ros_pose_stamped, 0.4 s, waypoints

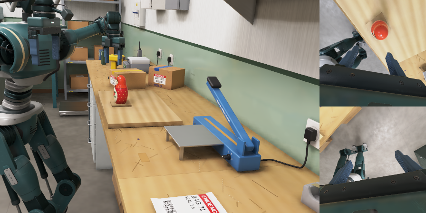R 312 -365 1222, 0 0 -100, 0 -100 0, 110. L 328 244 1129, 1 0 -100, 92 -39 1, 71. Base. Camera 813 -1259 1373, -15 95 -28, 98 17 5
right_pose: {position: {x: 0.3125, y: -0.3650, z: 1.2222}, orientation: {x: 1.000, y: 0.001, z: 0.000, w: 0.000}}
right_gripper: {position: 0.1100}
left_pose: {position: {x: 0.3281, y: 0.2443, z: 1.1286}, orientation: {x: 0.832, y: 0.554, z: 0.001, w: 0.003}}
left_gripper: {position: 0.0711}
base: {forward: 0.0000, left: 0.0000, turn_left: 0.000}

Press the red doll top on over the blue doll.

right_pose: {position: {x: 0.3126, y: -0.3649, z: 1.2222}, orientation: {x: 1.000, y: 0.001, z: 0.000, w: 0.000}}
left_pose: {position: {x: 0.3233, y: 0.2411, z: 1.1298}, orientation: {x: 0.832, y: 0.554, z: -0.001, w: 0.002}}
base: {forward: -0.0001, left: 0.0000, turn_left: 0.000}
